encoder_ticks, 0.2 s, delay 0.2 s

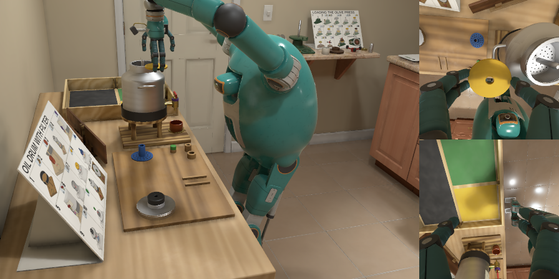R joints 111 98 -73 111 116 -105 -136, 363 -360 274, 0 -1 -100, -100 6 0, 108, tips 0 -63 145, 12 62 147, -12 62 146. L joints 132 55 -90 85 -56 98 -32, 451 112 323, -1 1 -100, 1 -100 -1, 70, tips 0 46 145, 12 -41 146, -12 -41 146. Torso joints 473. Base. Camera 674 1483 683, -27 -87 -42, -96 28 4
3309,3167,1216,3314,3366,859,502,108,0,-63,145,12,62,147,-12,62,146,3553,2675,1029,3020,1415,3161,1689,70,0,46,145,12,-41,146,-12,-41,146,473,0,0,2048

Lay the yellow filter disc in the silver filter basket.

3307,3166,1215,3314,3366,861,501,108,0,-63,145,12,63,146,-12,63,146,3573,2475,1045,2787,1421,3202,1678,55,0,36,144,12,-32,146,-12,-33,146,474,0,0,2048
